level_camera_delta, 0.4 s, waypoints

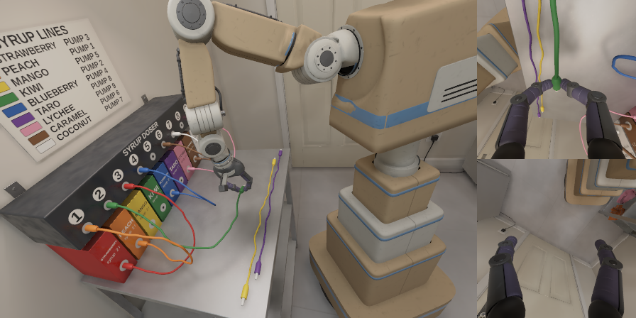R 696 324 954, 0 100 0, -97 0 -25, 126, tips 0 -74 146, 0 74 147. L -101 496 534, 13 97 22, -98 10 16, 9, tips 0 13 145, 0 -12 146. Base. Camera 609, -13 57 81, 98 22 0

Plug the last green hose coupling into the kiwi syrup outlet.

R500500500500500500500 L461482441499452518491t500486494i500521490 B500500500
